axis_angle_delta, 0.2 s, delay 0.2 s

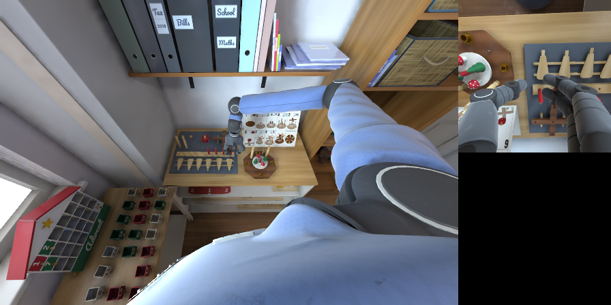R 681 -305 152, 1 0 -100, 48 88 0, 30, tips 0 -27 177, 15 25 178, -15 26 178. Base. Head -23 53. Camera 126 -37 979, 55 -23 -80, -39 -92 0

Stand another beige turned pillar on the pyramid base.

position: 5.9 9.5 0.8; rotation: -0.06 -0.03 1.00 30.1; gripper: 3.0; thumb: 0.0 0.0 0.0; index: 0.0 -0.1 0.0; middle: 0.0 0.0 0.0
head: 0.1 -0.1
